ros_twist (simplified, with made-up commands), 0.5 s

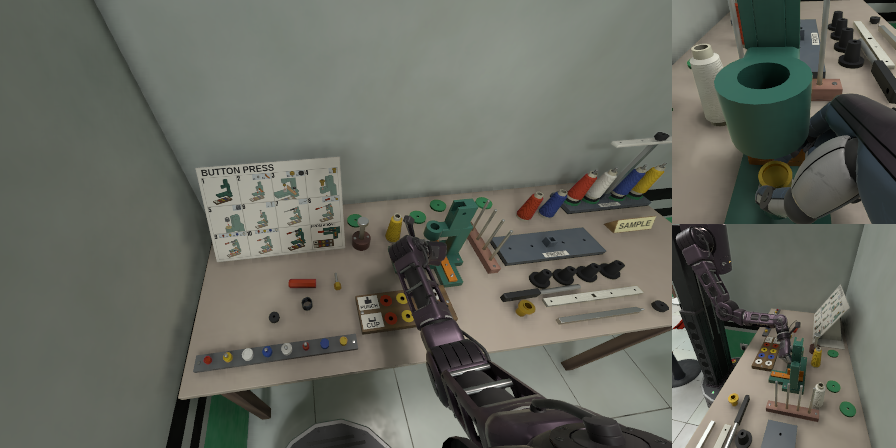R 569 -348 64, 65 -15 -75, -26 -96 -3, 12, tips 13 22 104, 13 55 105, 6 38 53, -9 36 47, -18 35 43. Base. Camera 129 -13 700, 66 -9 -75, -14 -99 0

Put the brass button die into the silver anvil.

twist: {linear: {x: 0.000, y: 0.000, z: -0.017}, angular: {x: 0.00, y: 0.00, z: 0.00}}
gripper: {position: 0.000}
thumb: {thumb_x: 0.000, thumb_y: 0.000, thumb_z: 0.000}
index: {index_x: 0.000, index_y: 0.000, index_z: 0.000}
middle: {middle_x: 0.000, middle_y: 0.000, middle_z: 0.000}
ring: {ring_x: 0.000, ring_y: 0.000, ring_z: 0.000}
little: {little_x: 0.000, little_y: 0.000, little_z: 0.000}
cmd_vel: {linear: {x: 0.000, y: 0.000}, angular: {z: 0.000}}
